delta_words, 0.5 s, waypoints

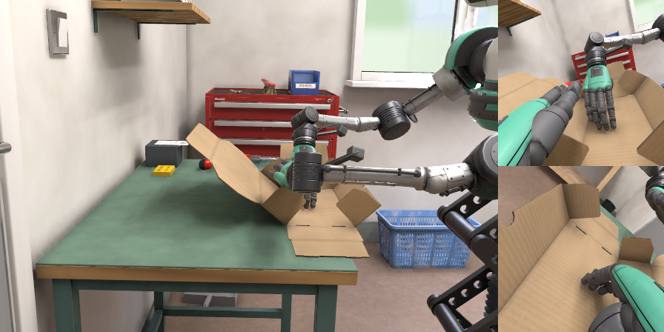R 164 357 1202, -2 100 -3, -4 -3 -100, 96, tips 15 -10 123, 21 106 124, 4 106 125, -13 107 122, -28 105 102. L 135 295 998, 25 80 55, 32 47 -82, 30, tips 56 -104 74, 27 -143 97, 4 -153 102, -18 -145 97, -40 -123 85. Base. Camera 1152, 0 22 97, 100 -2 0

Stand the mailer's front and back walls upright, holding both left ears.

R down 8 away 1 tipaway 0t498503500i500500500m500500501l500500500 L right 18 down 36 near 1 cw 1 close 1t500500500i500499499m500500500r501500500l500500500 B500500500
